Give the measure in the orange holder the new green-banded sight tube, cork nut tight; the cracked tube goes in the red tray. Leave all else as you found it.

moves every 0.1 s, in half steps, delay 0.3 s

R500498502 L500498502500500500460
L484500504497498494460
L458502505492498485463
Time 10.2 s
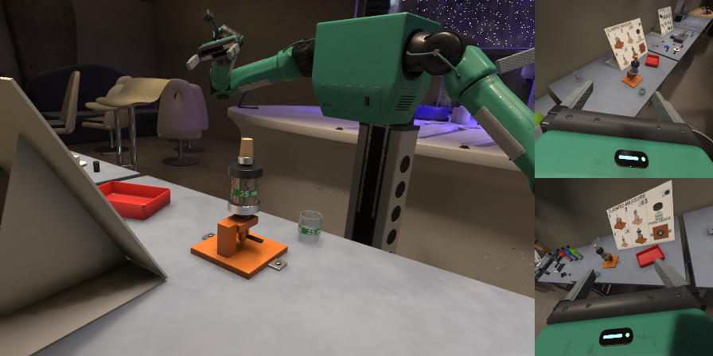C516 R461488482486535407407528524110e453506617 L584487364407536493498515599110e662541417

L430506507489498475500
L410508508488496467500
L402508509487496463500
L401510511487500463500e510378424
L416510509488502467500e505378433
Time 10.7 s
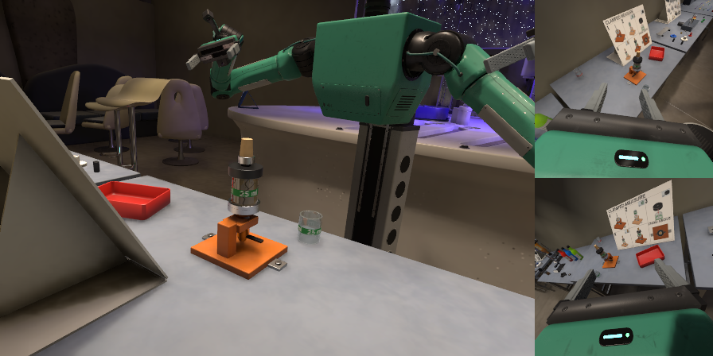C516 R461488482486535407407528524110e453506617 L574488365412547489499520598061e664536413

L438508506491500475500e499392448
R502498504 L452504506493500481500e491408459
L460506505496502482500e477434465
L460506503498502482500e443478463
L452510504499502480500e402526460
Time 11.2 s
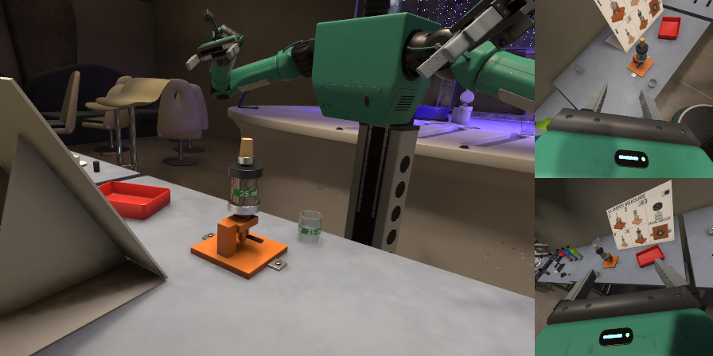C516 R461488482486535407407528524110e453506617 L552491367429569484506529596061e666507396

L442510507497504478500e376546462
L437512508497506476500e371534466
L427514511498508472500e367502467
L415516513500510466500e363482469
L407518514501510464500e367458473
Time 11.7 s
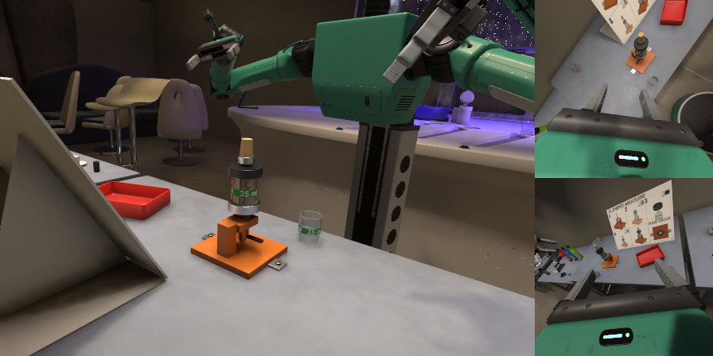C516 R461488481486535408407528524110e453506617 L537494368444581484516530594061e642505385

L405520514503512463500e380440479
L407524514505512463500e389430486
L409528514508514465500e388426494
L411534513510514466500e390428504
L419540512510514468500e397436513
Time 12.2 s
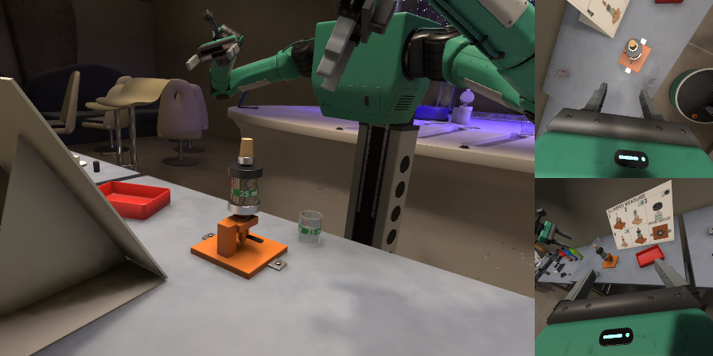C516 R461488482486535407407528524110e453505617 L513499372472596489534520592061e610494379

L439546510511512474500e417450517
L463546507510510481500e443468515
L486540504507506491500e471490508
L498532502e494508503
L502520500e498508500
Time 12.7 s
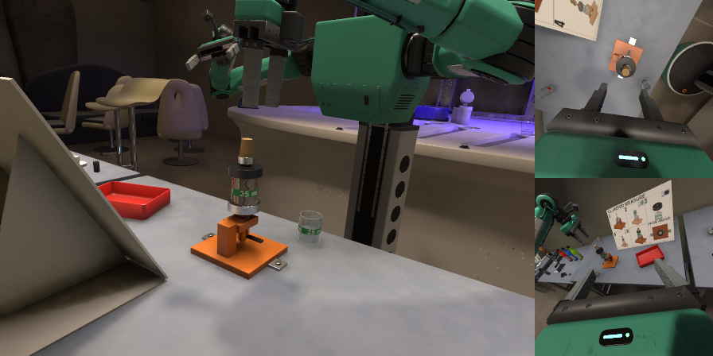C516 R461488482486535407407528524110e453505617 L495509374497600498547503588061e589480381

L502510500
hold
hold
L502498502
hold
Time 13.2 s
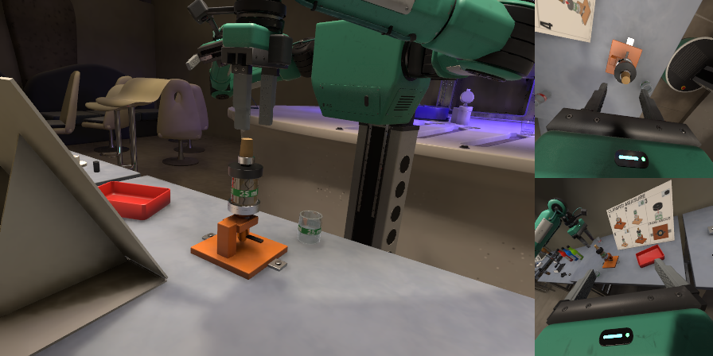C516 R461488482486535407407528524110e453505617 L494515374500600500548500587061e586479381

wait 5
L504496501
hold
hold
hold
L495514507
L487532512500500500476
L489550511
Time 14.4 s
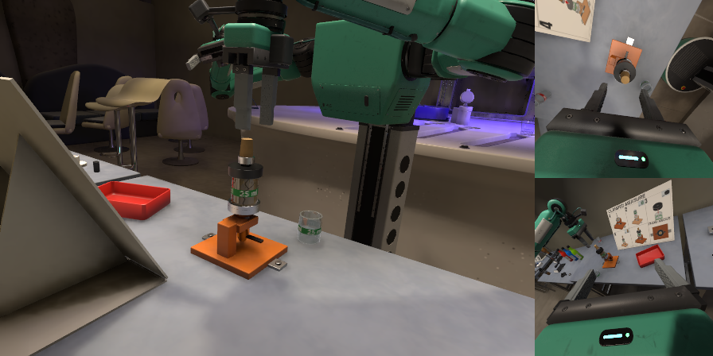C516 R461488482486535407407528524110e453505617 L494515374500600500548500588061e587479381

L495558507
L500552502
L502536500
L502516500
L502504502
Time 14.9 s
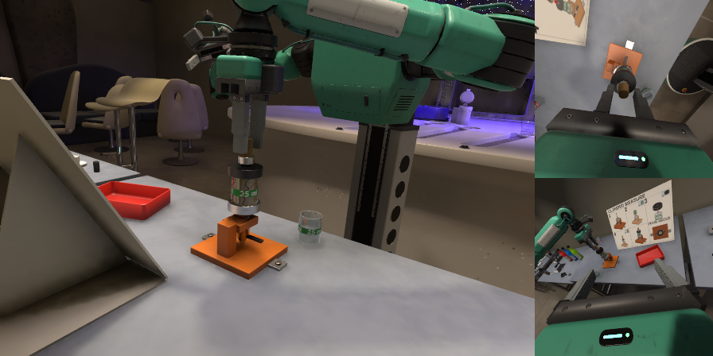C516 R461488482486535407407528524110e453505617 L492526376500600500548500587037e586483382

hold
L502498502500500500481
hold
hold
hold
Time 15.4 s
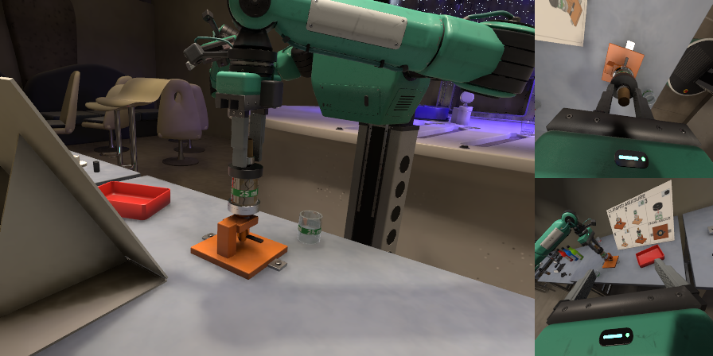C516 R461488482486535407407528524110e453505617 L492529376500600500548500588026e586486382

hold
L504498501500500500490
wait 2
L502498502500484500500
L502498502500466500500
L502498502500448498500
L504498501500432498500
L502498502500410498500
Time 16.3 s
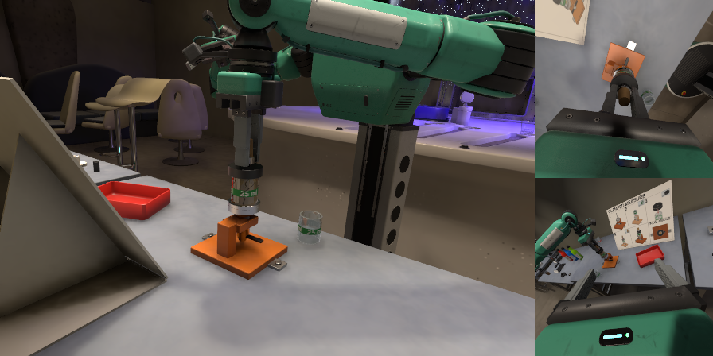C516 R461488482486535407407528524110e453505617 L492529376500600500542500591025e586486382

L502498502500392500500
L502498500500384500500
L504498499500384498500
L504498498500384498500
L504498498500384498500
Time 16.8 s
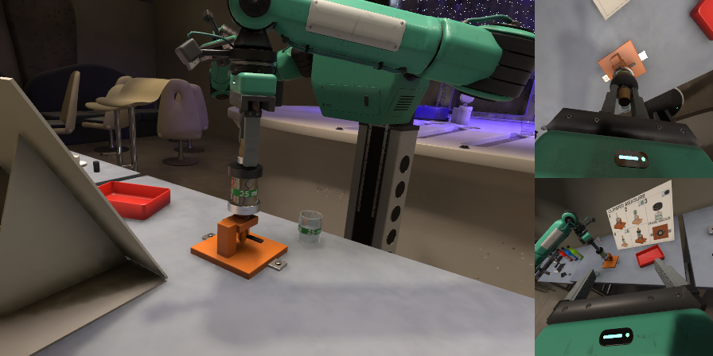C516 R461488482486535407407528524110e453505617 L492529376500600500469500595025e586487382

L504498498500384498500
L505498495500386498500
L505498495499384496500
R504498499 L507498495499384496500
L507498495499384496500
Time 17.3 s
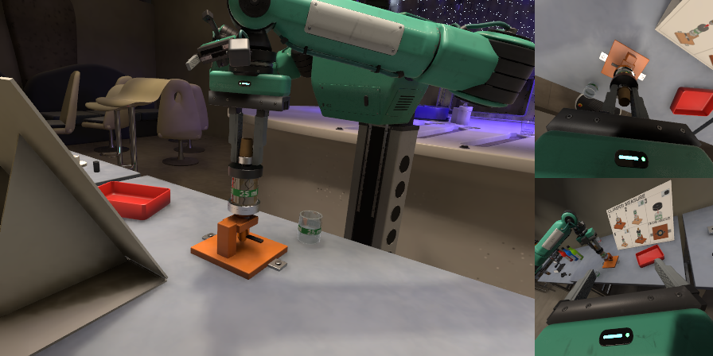C516 R461488482486535407407528524110e453505617 L491529377499600500402499522024e585489383

L510498497499384496500
L510498497499384496500
L510498497499390496500
L512498498499418496500
L512498498501452496510
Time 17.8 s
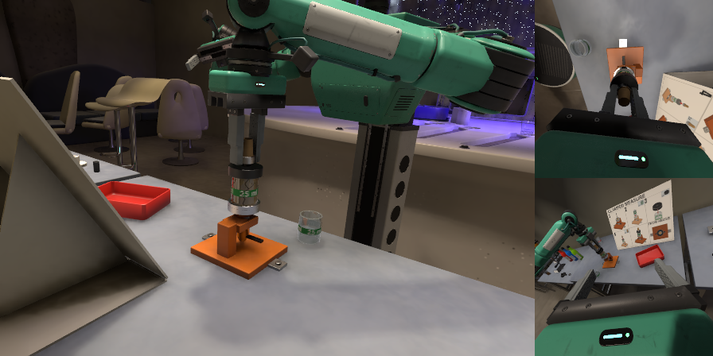C516 R460488482486535407407528524110e453505617 L491529377499600500431499427024e585492383

L512498498501480496508
L508498499500502498500
L502500502500546500500
L500500502500588500500
L500498500500610502500
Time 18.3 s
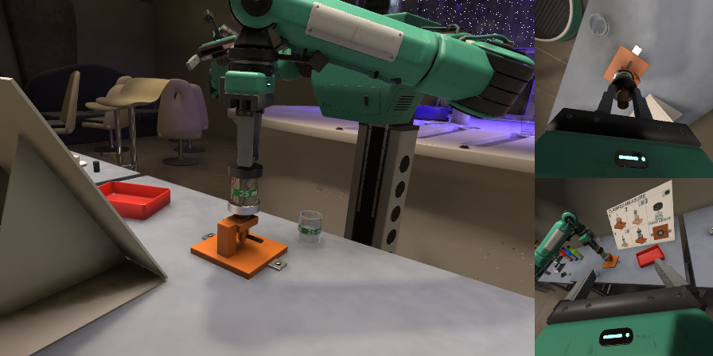C516 R461488482486535407407528524110e453505617 L492529376500600500475500403032e585493384

L502496500500614502500
L502496502500614502500
L502498502500614502500
L502498500500616502500
L502498500500614502500
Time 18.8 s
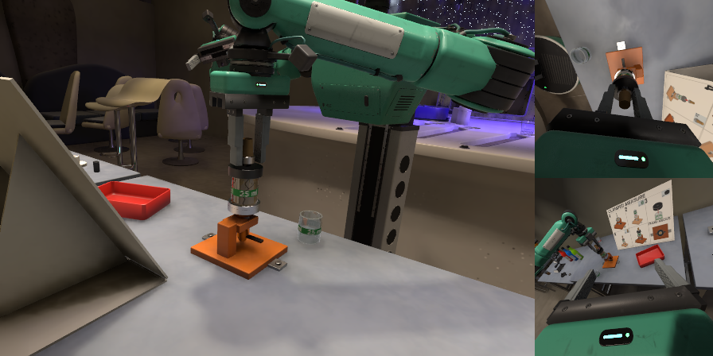C516 R461488482486535407407528524110e453506617 L492529376500600500408500461032e585490383

L502498502500614502500
L502498502500614502500
L502496500500614502500
L502498500500614502500
L502498502500616502500
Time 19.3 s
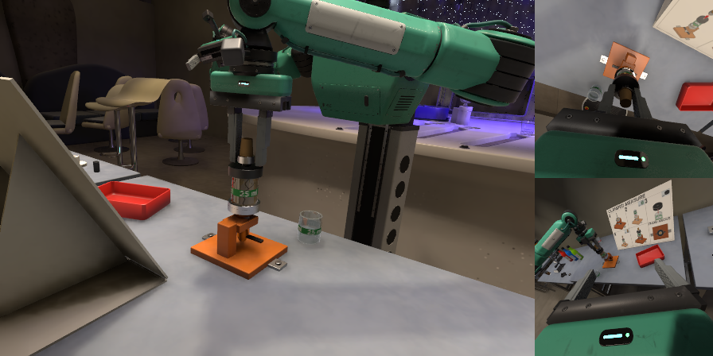C516 R461488482486535407407528524110e453506617 L492529376500600500414500550032e585489383

L502498502500614502500
L502498502500614502500
L502498502500616502500
L502498500500616502500
L502498500500614502500
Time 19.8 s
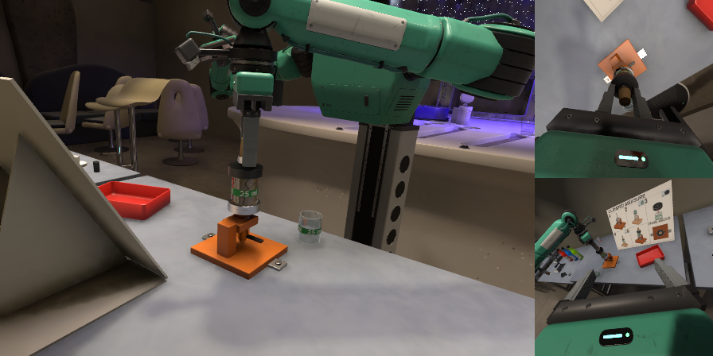C516 R461488482486535407407528524110e453506617 L492529376500600500509500600032e586486382

L502498502500614502500
L502498502500614502500
L502498502500614502500
L502498500500614502500
L502498500500614502500
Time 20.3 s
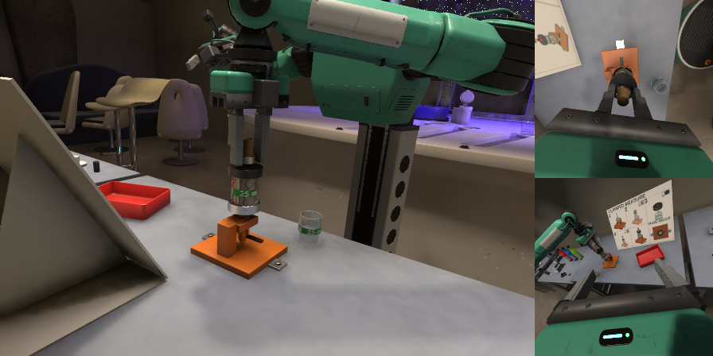C516 R461488482486535407407528524110e453506617 L492529376500600500590500543032e586485382

L502498502500614502500
L502498502500614502500
L502498502498616500500
L502498500498614500500
L500498502500606502500
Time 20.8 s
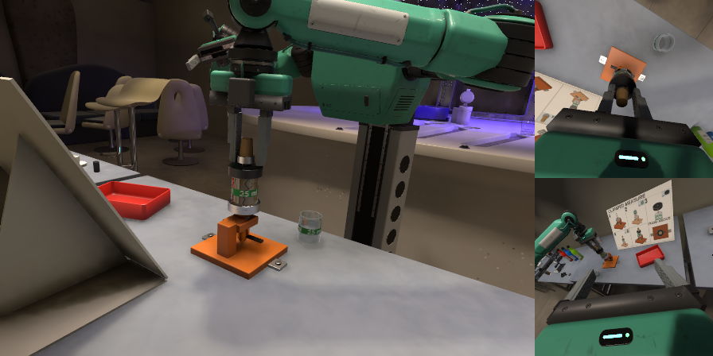C516 R461488482486535407407528524110e453506617 L492529376500600500583501445032e586483382

L502498502500568502500
L502498500500528500500
hold
L502498502500500500489
hold
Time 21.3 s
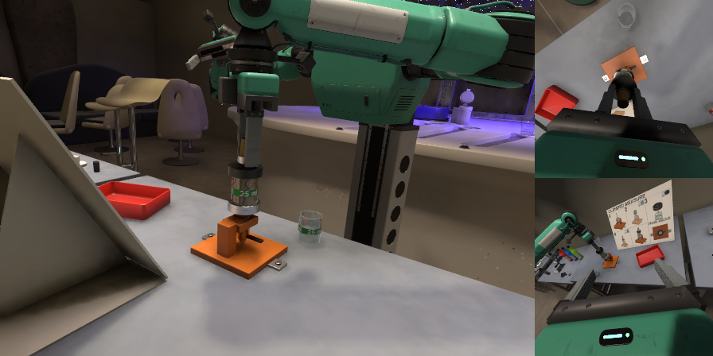C516 R461488482486535407407528524110e453506617 L492529376500600500526500404032e586482382

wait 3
L504498499500500500496
hold
hold
L504498499500454500500
L504498499500410498500
L504498499500388498500
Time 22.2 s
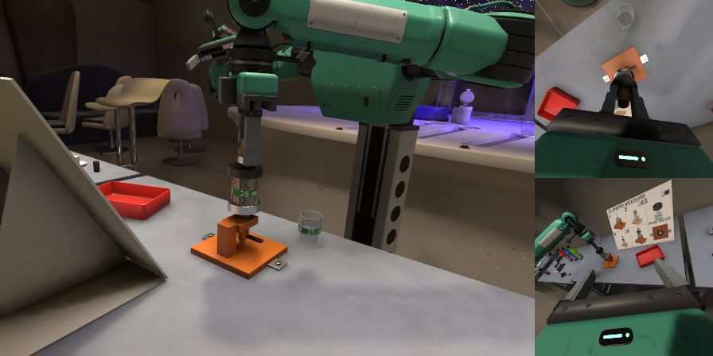C516 R461488482486535407407528524110e453506617 L492529376500600500526500403025e586482382

L504498498500388498500
L504498498500386498500
L506498497500384498500
L506498497500384498500
L506498497500386498500
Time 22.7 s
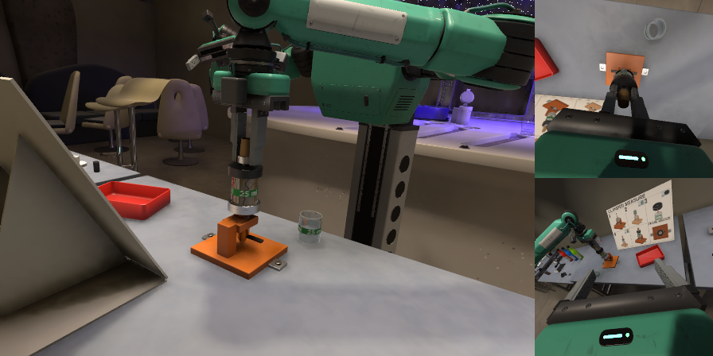C516 R461488482486535407407528524110e453506617 L491529377500600500587500451025e586484382

L508498497500386498500
L508498497500386498500
L508498497499386496500
L510498497499386496500
L510498499499384496500
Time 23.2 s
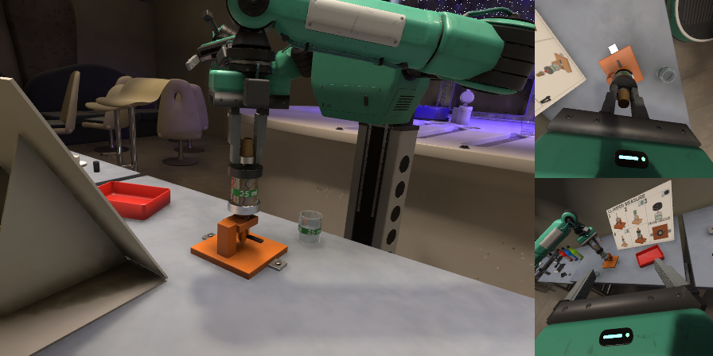C516 R461488482486535407407528524110e453505617 L491529377499600500592501540025e586485382

L510498499500384498500
L510498499500386498500
L510498499501386496500
L510498501501386496500
L510498501501386496500
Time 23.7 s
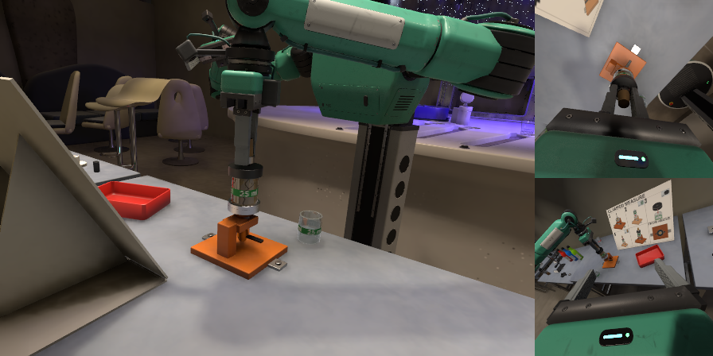C516 R460488482486535407407528524110e453505617 L491529376499600500515501599025e586486382

L510498501500386498500
L510498503500386498500
L510498503501386496500
L508498503501386496500
L508498503502384498500
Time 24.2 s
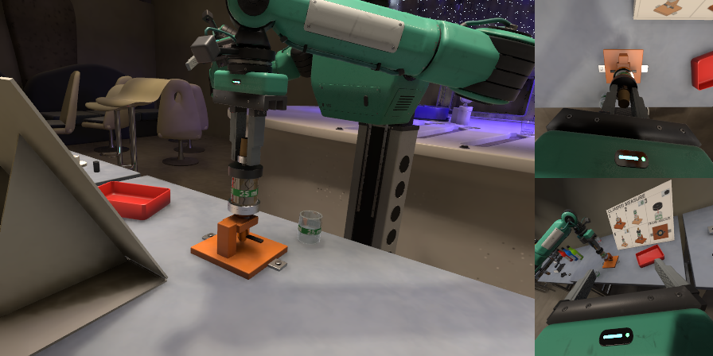C516 R461488482486535407407528524110e453505617 L491529376499600500424499565025e586488382

L508498503502386498500
L508498503501386496500
L508498503501386496500
L506498503502386498500
L506498501502392498500
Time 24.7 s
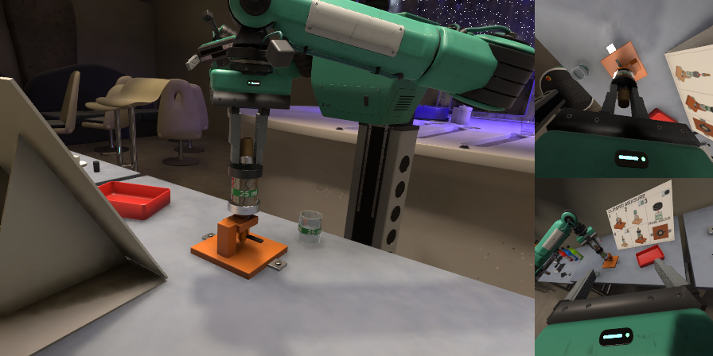C516 R461488482486535407407528524110e453505617 L491529376499600500408499460025e585491383

L506498501502420498500
L506498501502452498510
L506498501500478498507
hold
hold
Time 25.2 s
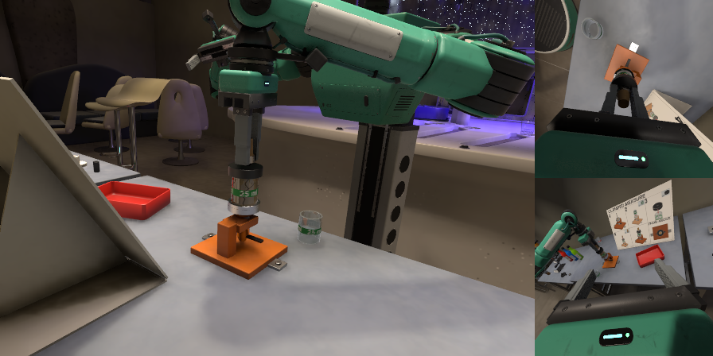C516 R461488482486535407407528524110e453505617 L491529376499600500470499405026e585493384

L500500502502508500500
L500498502502546500500
L502498502500588502500
L502498500500610502500
L502498500500614502500
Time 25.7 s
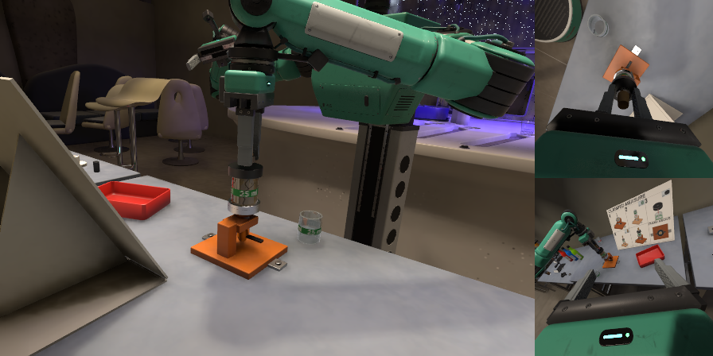C516 R461488482486535407407528524110e453506617 L492529376500600500474500403032e585493384

L502496502500614502500
L502496502500616502500
L502498500500614502500
L502498500500614502500
L502498500500614502500
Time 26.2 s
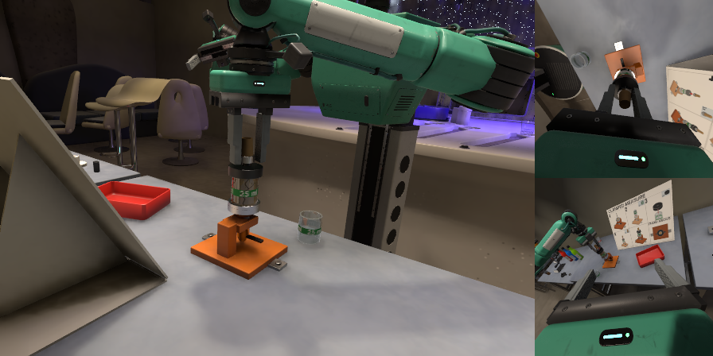C516 R461488482486535407407528524110e453506617 L492529376500600500404500471032e585490383

L502498502500616502500
L502498502500616502500
L502498502500614502500
L502498500500614502500
L502498500500614502500
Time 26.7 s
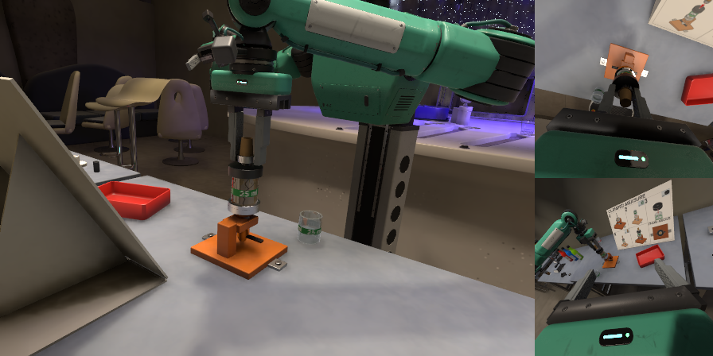C516 R461488482486535407407528524110e453506617 L492529376500600500426500568032e585488382

L502496500500616502500
L502498502500616502500
L502498502500614502500
L502498502500614502500
L502498502500614502500
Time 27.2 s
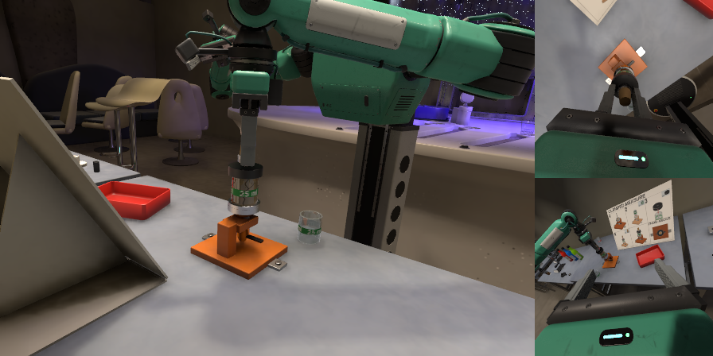C516 R461488482486535407407528524110e453506617 L492529376500600500520500598032e586486382

L502498502500614502500
L502498502500616502500
L502498500500614500500
L502498500500614500500
L500498502500614502500
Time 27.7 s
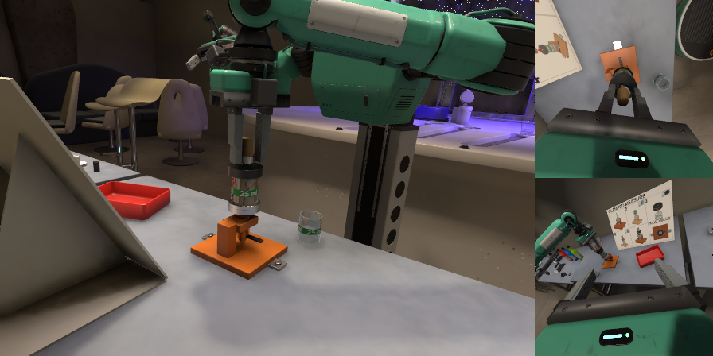C516 R461488482486535407407528524110e453506617 L492529376500600500594500533032e586484382

L502498502500614502500
L502498502500614502500
L502498502500616502500
L502498500500608502500
L502498500500568500500
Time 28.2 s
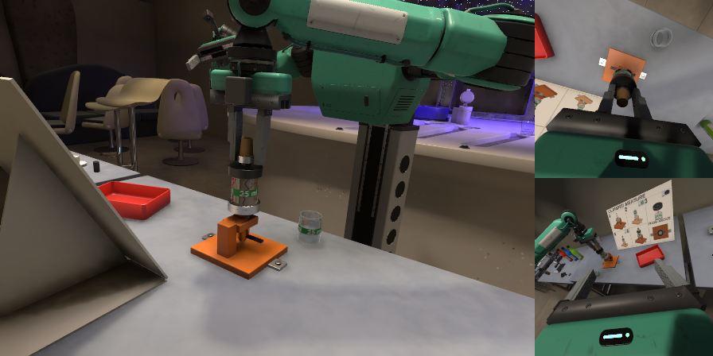C516 R461488482486535407407528524110e453506617 L492529376500600500583500444032e586483382

L502498500500526500500
L502498502
L502498502498500500490
hold
hold
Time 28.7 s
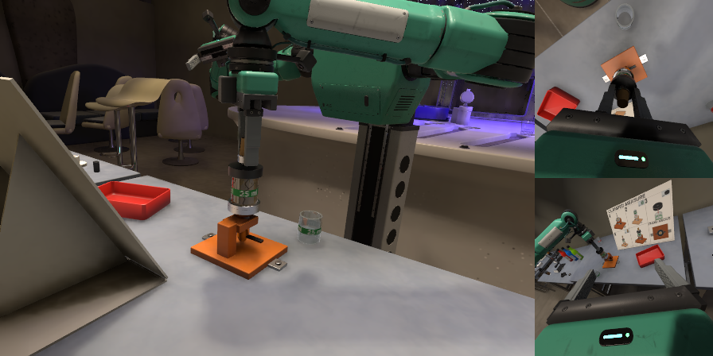C516 R461488482486535407407528524110e453506617 L492529376500600500525500403032e586482382

hold
L504498499500500500495
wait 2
L504498499500454500500
L504498499500410500500
L504498499500388498500
L504498498500386498500
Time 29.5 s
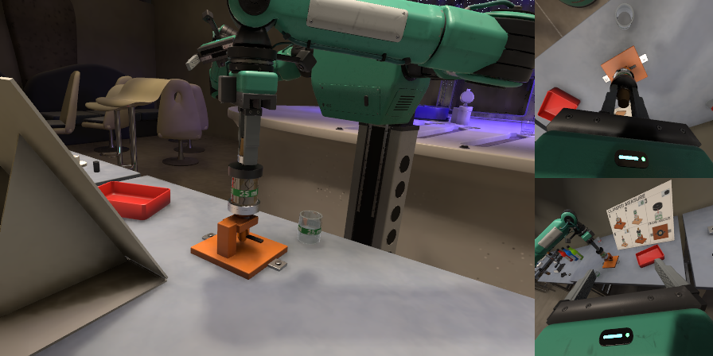C516 R461488482486535407407528524110e453506617 L492529376500600500528500404025e586482382

L504498498500384498500
L504498498500384498500
L506498497500386498500
L506498497500386498500
L508498497500386498500
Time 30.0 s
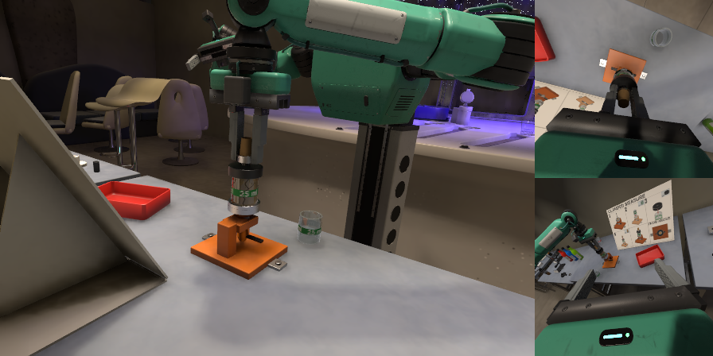C516 R461488482486535407407528524110e453506617 L491529377500600500592500461025e586483382

L508498497500384498500
L508498497500384498500
L508498497500386498500
L510498499499386496500
L510498499499386496500
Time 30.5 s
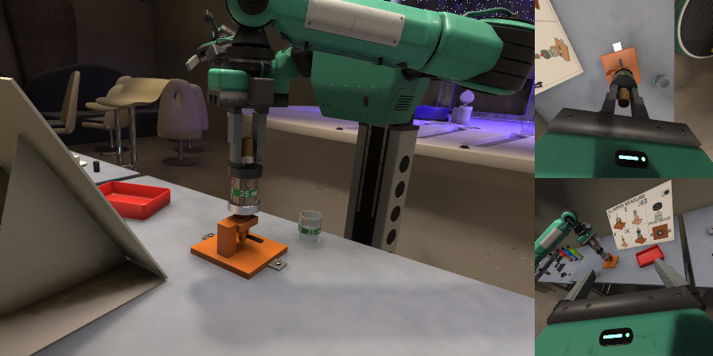C516 R461488482486535407407528524110e453505617 L491529376499600500576500565025e586485382

L510498499499384496500
L510498501500386498500
L510498501502384498500
L510498501501386496500
L510498501501386496500
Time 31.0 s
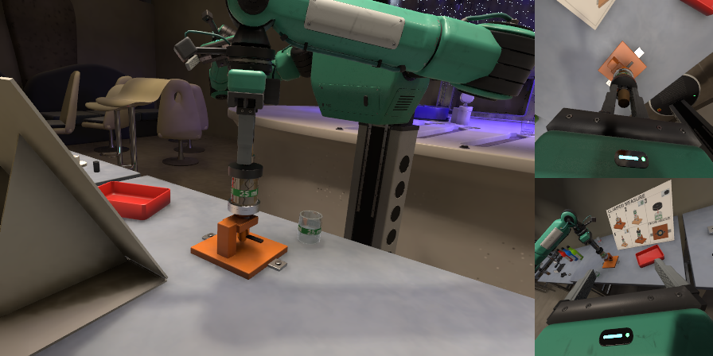C516 R460488482486535407407528524110e453505617 L491529376499600500495500600025e586486382

L510498501501386496500
L510498503501386496500
L508498503499386496500
L508498503499386496500
L508498503502386498500
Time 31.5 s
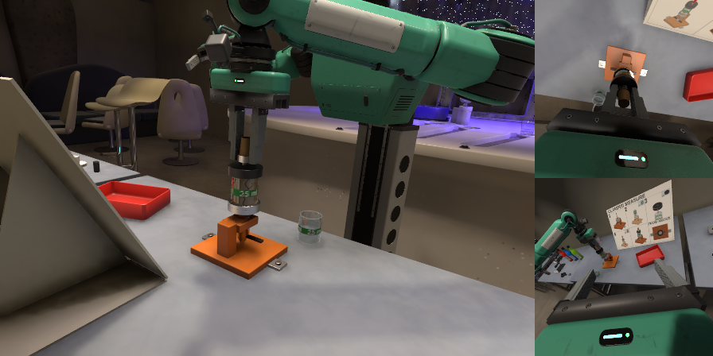C516 R461488482486535407407528524110e453505617 L491528376499600500408499539025e585489383

L508498503502386498500
L508498503502386498500
L506498503501386496500
L506498501501392496500
L506498501502420498500
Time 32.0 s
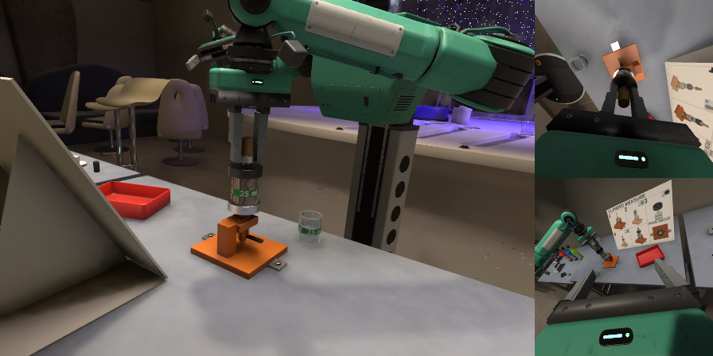C516 R461488482486535407407528524110e453505617 L491528376499600499418499442025e585491383

L506498501502452498510
L506498501502478498507
hold
hold
L500500502500508500500
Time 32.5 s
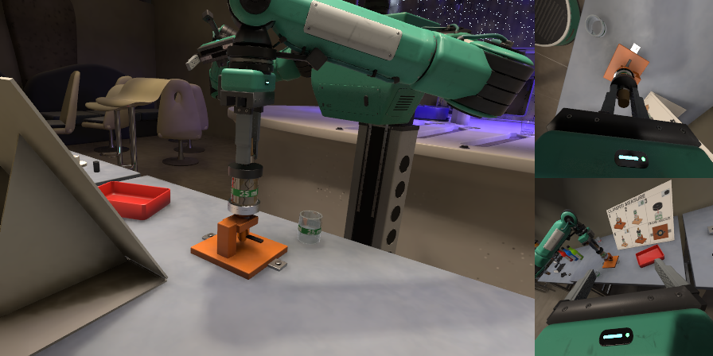C516 R461488482486535407407528524110e453505617 L492528376500600499473499404034e584493384

L500500502500546502500
L502498502500586502500
L504496499500610502500
L502496500500614502500
L502498500500614502500
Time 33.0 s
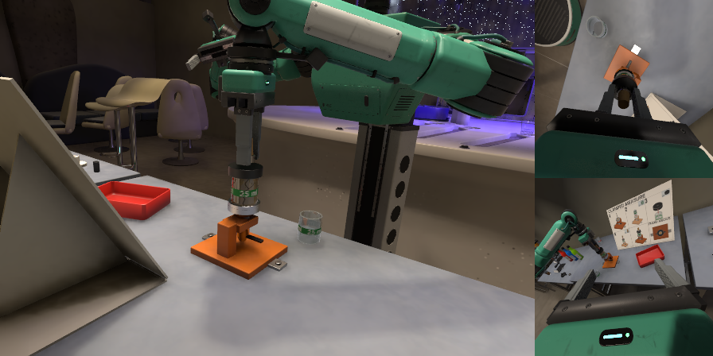C516 R461488482486535407407528524110e453506617 L492529376500600500456500410032e585492383

L502498502500614502500
L502498502500614502500
L502498502500614502500
L502498500500614502500
L502498500500614502500
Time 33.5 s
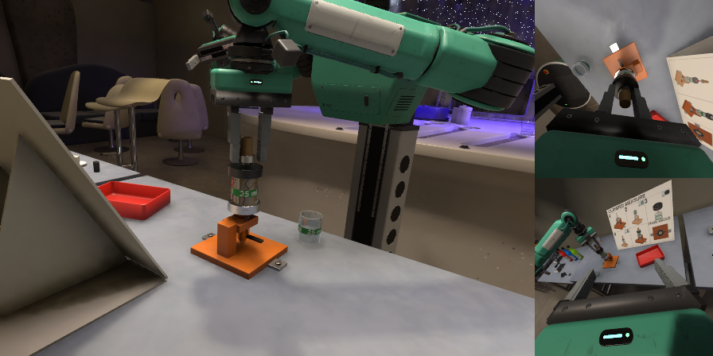C516 R461488482486535407407528524110e453506617 L492528376500600500400500491032e585490383

L502498500500614502500
L502498502500614502500
L502498502500614502500
L502498502500614502500
L502496500500614502500
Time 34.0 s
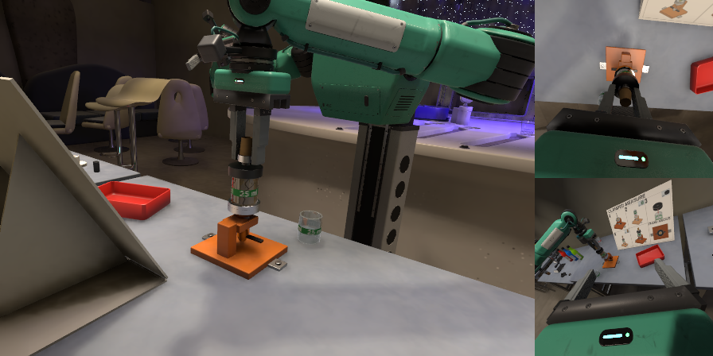C516 R461488482486535407407528524110e453506617 L492528376500600500441500581032e585487382

L502498500500614502500
L502498502500614502500
L502498502500614502500
L502496502500614502500
L502498502500614502500
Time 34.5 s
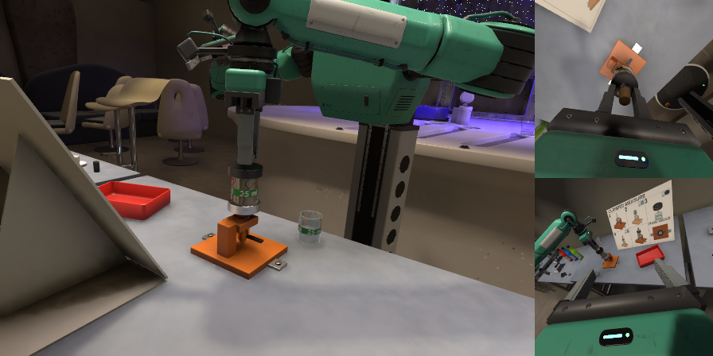C516 R461488482486535407407528524110e453506617 L492528376500600500529500596032e586486382

L502498502500614502500
L502498500500614502500
L502498500500616502500
L502498502500614500500
L502498502500614500500
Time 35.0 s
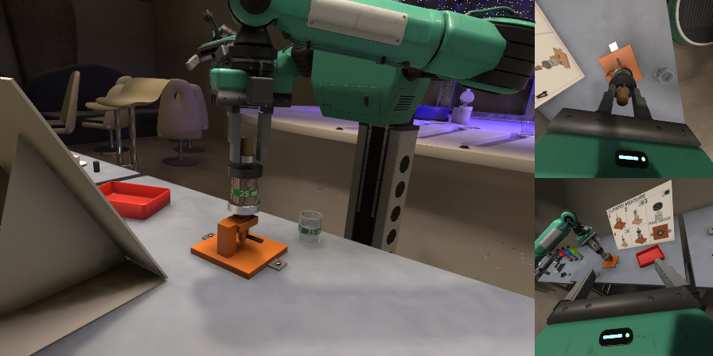C516 R461488482486535407407528524110e453506617 L492528376500600500597500525032e586484382

L500498502500614502500
L502498500500614502500
L502498500500606502500
L502498500500570502500
L502498502
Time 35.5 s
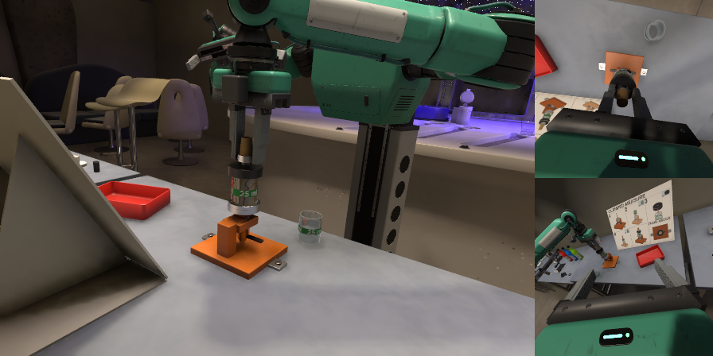C516 R461488482486535407407528524110e453506617 L492528376500600500564500423032e586483382

hold
L502498502498500500490
hold
hold
hold
